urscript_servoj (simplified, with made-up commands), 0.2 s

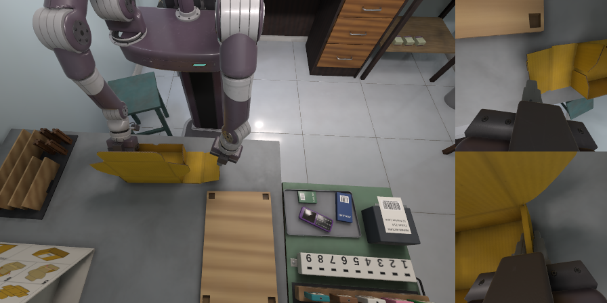R joints 3 33 74 76 -8 -40 0, 447 -192 27, 61 5 -79, 8 -100 0, 14. L joints 4 35 46 87 49 18 -63, 406 162 67, 1 -24 -97, -20 -95 23, 0. Torso joints 778. Base. Camera 730 231 799, -45 -6 -89, -10 99 -1
right: servoj([0.0570, 0.5703, 1.2837, 1.3307, -0.1310, -0.6975, -0.0068])
right: rq_move(217)
left: servoj([0.0769, 0.6063, 0.8088, 1.5165, 0.8551, 0.3200, -1.1026])
left: rq_move(255)
set_torso([0.778])
set_base([0.000, 0.000, 0.0000])

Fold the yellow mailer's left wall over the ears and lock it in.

right: servoj([0.0585, 0.5814, 1.2868, 1.3199, -0.1226, -0.7089, -0.0150])
right: rq_move(226)
left: servoj([0.1800, 0.7111, 0.8767, 1.3745, 1.0124, 0.3877, -1.1234])
set_base([0.000, 0.000, 0.0005])
